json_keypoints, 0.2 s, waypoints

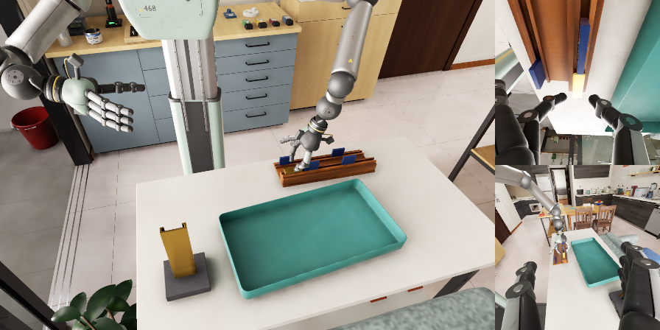R 486 -43 440, -5 96 -26, 100 6 2, 126, tips 0 -75 145, 23 74 147, 0 74 147, -23 74 147. L 331 401 94, 8 -37 -93, 98 20 0, 33, tips 0 26 145, 23 -102 129, 0 -24 147, -23 -102 129. Camera 1131 227 843, -73 1 -69, 1 100 0
{"right": {"points": [491.8, -158.5, 471.1, 413.1, -46.8, 438.5, 558.9, -38.7, 441.5], "thumb": [0.0, -75.3, 145.1], "index": [23.0, 73.6, 146.7], "middle": [0.0, 73.6, 146.7], "ring": [-23.0, 73.6, 146.7]}, "left": {"points": [321.8, 445.1, 205.4, 356.9, 406.4, 94.2, 304.8, 395.8, 94.1], "thumb": [0.0, 26.5, 144.6], "index": [23.0, -102.1, 129.3], "middle": [0.0, -24.4, 146.6], "ring": [-23.0, -102.4, 128.9]}}

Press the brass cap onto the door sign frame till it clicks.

{"right": {"points": [491.8, -159.0, 471.1, 413.1, -47.3, 438.5, 558.9, -39.1, 441.5]}, "left": {"points": [322.2, 444.8, 198.0, 357.6, 406.2, 86.8, 305.1, 395.5, 86.7], "thumb": [0.0, 26.9, 144.6], "index": [23.0, -101.2, 130.2], "middle": [0.0, -23.6, 146.6], "ring": [-23.0, -102.3, 129.0]}}
